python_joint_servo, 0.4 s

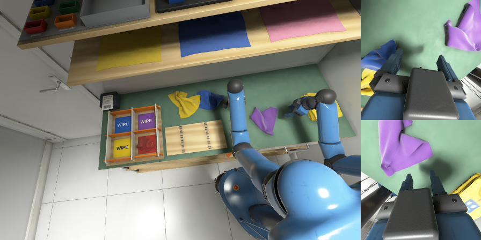R joints -6 5 119 12 -112 -39, 467 -135 101, 16 20 -97, 77 -64 -1, 46. L joints -1 22 99 16 -111 -52, 577 150 130, 16 -26 -95, -87 -49 -1, 93. Torso joints 647. Base. Camera 112 444 1044, 39 6 -92, -11 -99 -11
right.servo_j([-0.101, 0.085, 2.071, 0.204, -1.963, -0.674])
right.gripper.move(0.046)
left.servo_j([-0.015, 0.390, 1.727, 0.283, -1.937, -0.916])
left.gripper.move(0.093)
torso.move(0.647)
base.move(0.000, 0.000, 0.000)

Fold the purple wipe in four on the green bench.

right.servo_j([-0.106, 0.086, 2.067, 0.194, -1.962, -0.707])
left.servo_j([-0.017, 0.382, 1.735, 0.294, -1.938, -0.921])
